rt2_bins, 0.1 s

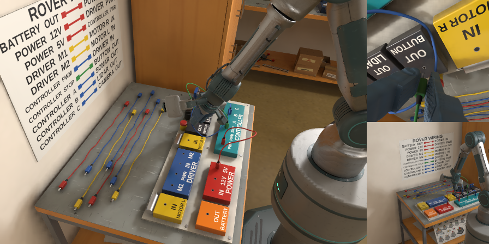R 514 -66 74, 36 -30 -88, 71 70 5, 11. Base. Camera 391 710 726, 16 -75 -65, -97 -25 5

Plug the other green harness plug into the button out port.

0 128 128 126 128 128 128 255 128 128 128
